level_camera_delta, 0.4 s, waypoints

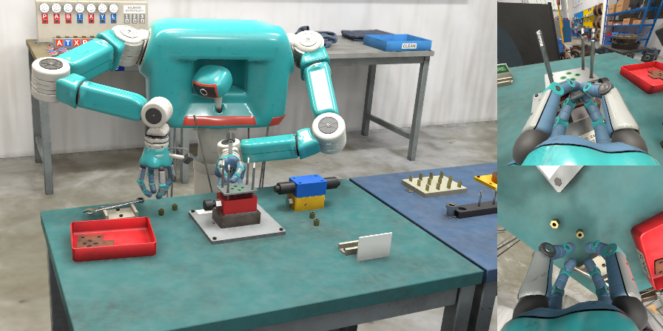R -207 644 1564, -1 100 0, -89 -1 -46, 22, tips 0 -18 123, 18 0 123, 0 17 123, -17 0 123. L -16 609 1565, 3 4 -100, -73 -69 -5, 2, tips 0 8 122, 9 0 123, 0 -7 122, -7 0 122. Base. Camera 707, 2 34 94, 100 -5 0

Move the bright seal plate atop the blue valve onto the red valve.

R500500500500500500499t500500499i500500500m500500500r500500500 L499515501500500500498t500498499i496500498m501503498r503500498 B500500501
